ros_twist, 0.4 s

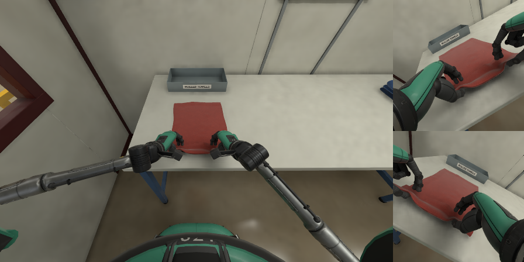R 439 -78 841, 19 29 -94, 97 9 22, 19, tips 15 30 124, 24 64 125, 6 64 125, -10 41 66, -21 39 60. L 438 73 840, 19 -30 -93, -97 11 -23, 19, tips 15 -29 124, 24 -64 125, 6 -64 125, -10 -40 66, -22 -39 60. Base. Head 0 46. Camera 114 0 1340, 64 0 -77, 0 -100 0

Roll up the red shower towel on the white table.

right_twist: {linear: {x: 0.004, y: 0.001, z: 0.006}, angular: {x: -0.02, y: 0.10, z: 0.00}}
right_gripper: {position: 0.019}
right_thumb: {thumb_x: 0.000, thumb_y: 0.000, thumb_z: 0.000}
right_index: {index_x: 0.000, index_y: 0.000, index_z: 0.000}
right_middle: {middle_x: 0.000, middle_y: 0.000, middle_z: 0.000}
right_ring: {ring_x: 0.000, ring_y: 0.000, ring_z: 0.000}
right_little: {little_x: 0.000, little_y: 0.000, little_z: 0.000}
left_twist: {linear: {x: 0.002, y: 0.001, z: 0.005}, angular: {x: 0.03, y: 0.09, z: 0.00}}
left_gripper: {position: 0.019}
left_thumb: {thumb_x: 0.000, thumb_y: 0.000, thumb_z: 0.000}
left_index: {index_x: 0.000, index_y: 0.000, index_z: 0.000}
left_middle: {middle_x: 0.000, middle_y: 0.000, middle_z: 0.000}
left_ring: {ring_x: 0.000, ring_y: 0.000, ring_z: 0.000}
left_little: {little_x: 0.000, little_y: 0.000, little_z: 0.000}
cmd_vel: {linear: {x: 0.000, y: 0.000}, angular: {z: 0.000}}
head: {pan: 0.00, tilt: 0.00}
